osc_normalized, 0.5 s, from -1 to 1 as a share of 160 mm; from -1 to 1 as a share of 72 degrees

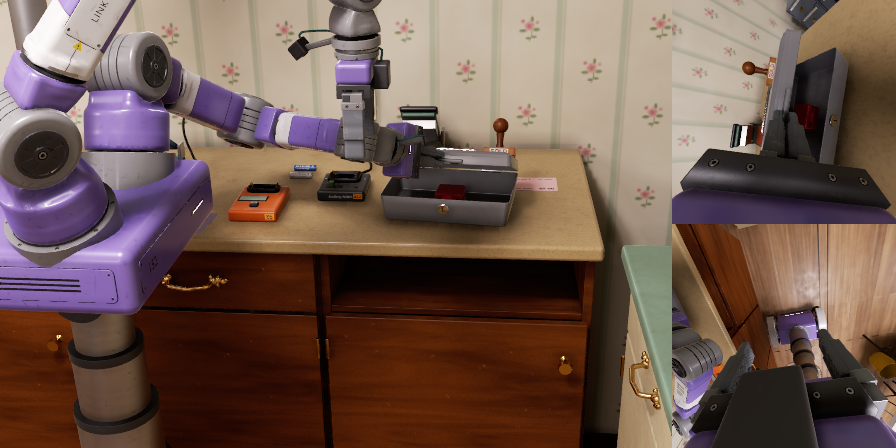R 425 57 1150, 0 0 -100, 0 -100 0, 94. L 511 411 994, 54 73 -41, -6 -46 -89, 8. Camera 617 -1209 1567, -17 90 -40, 99 16 -5

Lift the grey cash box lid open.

[0.000, 0.000, 0.000, 0.000, 0.000, 0.000, -1.00, 0.045, 0.293, 0.370, -0.259, 0.037, 0.004, 1.00]
